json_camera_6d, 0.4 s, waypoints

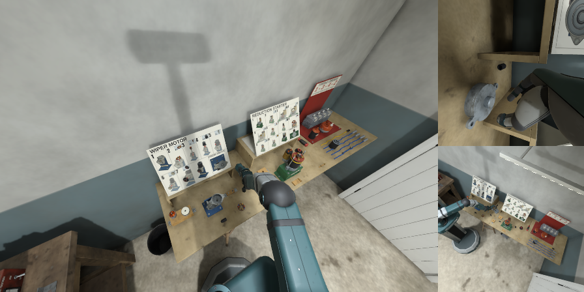R 179 158 1029, 49 7 87, -71 -54 45, 18, tips 15 23 124, 15 70 125, 7 43 74. Base. Head 62 50. Camera 961, 0 -64 -77
{"arm": {"position": [0.179, 0.158, 1.029], "rotation": [-0.496, 0.841, 0.215, -0.713, -0.536, 0.452], "gripper": 0.018, "thumb": [0.015, 0.023, 0.124], "index": [0.015, 0.070, 0.125], "middle": [0.007, 0.043, 0.074]}, "base": [0.000, 0.000, 0.000], "head": [1.081, 0.871]}

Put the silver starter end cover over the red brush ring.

{"arm": {"position": [0.179, 0.183, 1.057], "rotation": [-0.496, 0.841, 0.215, -0.713, -0.536, 0.452], "gripper": 0.018, "thumb": [0.015, 0.023, 0.125], "index": [0.015, 0.070, 0.125], "middle": [0.007, 0.044, 0.074]}, "base": [0.000, 0.000, 0.000], "head": [1.081, 0.871]}
